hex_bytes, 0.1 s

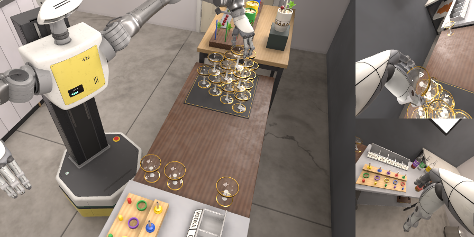R -443 641 413, 0 100 0, 72 0 -69, 104, tips 9 -10 133, 25 112 135, 7 113 135, -11 113 131. L 287 708 1126, 0 100 0, -52 0 86, 79, tips 11 -4 134, 26 -99 136, 7 -100 136, -11 -47 60. Base. Camera 1043, 0 72 69, 100 0 0

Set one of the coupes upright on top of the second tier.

8008008008008008000008008008008008008008008008008008008007108BF80080080080061C800800800800800800800800800800800800800800800
